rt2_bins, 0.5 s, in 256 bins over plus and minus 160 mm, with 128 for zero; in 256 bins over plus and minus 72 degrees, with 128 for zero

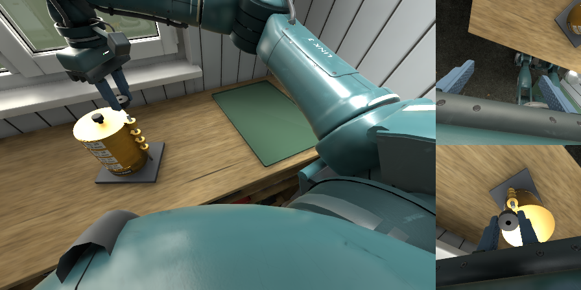R 489 -8 1043, 0 1 -100, -69 73 1, 31. L 355 349 1157, 0 0 -100, 0 -100 0, 110. Base. Head -31 51. Camera 95 -39 1271, 55 -32 -77, -51 -86 0

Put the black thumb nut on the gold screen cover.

0 129 141 122 128 128 129 252 128 128 128 128 128 128 0 128 128 128 128 128
